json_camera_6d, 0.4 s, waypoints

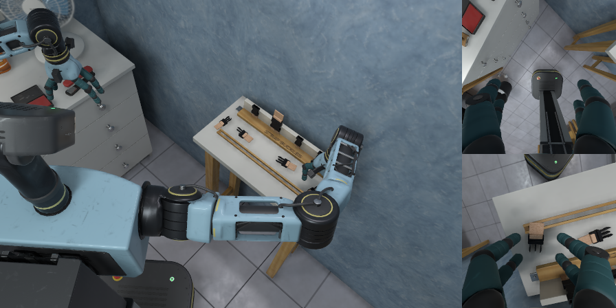R 270 93 1108, -17 58 80, -56 -72 41, 54, tips 19 -35 131, 19 35 131, -19 35 131, -19 -35 131. L -442 -174 996, -5 53 85, 100 7 2, 112, tips 19 66 131, 19 -66 131, -19 -66 131, -19 66 131. Base. Camera 1043, 5 -53 -85
{"right": {"position": [0.270, 0.093, 1.108], "rotation": [-0.810, 0.375, -0.450, -0.560, -0.722, 0.406], "gripper": 0.054, "thumb": [0.019, -0.035, 0.131], "index": [0.019, 0.035, 0.131], "middle": [-0.019, 0.035, 0.131], "ring": [-0.019, -0.035, 0.131]}, "left": {"position": [-0.442, -0.174, 0.996], "rotation": [0.051, -0.846, 0.531, 0.997, 0.071, 0.018], "gripper": 0.112, "thumb": [0.019, 0.066, 0.131], "index": [0.019, -0.066, 0.131], "middle": [-0.019, -0.066, 0.131], "ring": [-0.019, 0.066, 0.131]}, "base": [0.000, 0.000, 0.000]}

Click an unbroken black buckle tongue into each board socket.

{"right": {"position": [0.272, 0.100, 1.112], "rotation": [-0.848, 0.283, -0.449, -0.490, -0.740, 0.461], "gripper": 0.053, "thumb": [0.019, -0.034, 0.131], "index": [0.019, 0.035, 0.131], "middle": [-0.019, 0.035, 0.131], "ring": [-0.019, -0.035, 0.131]}, "left": {"position": [-0.443, -0.173, 0.996], "rotation": [0.051, -0.845, 0.532, 0.997, 0.071, 0.017], "gripper": 0.112, "thumb": [0.019, 0.066, 0.131], "index": [0.019, -0.066, 0.131], "middle": [-0.019, -0.066, 0.131], "ring": [-0.019, 0.066, 0.131]}, "base": [0.000, 0.000, 0.000]}
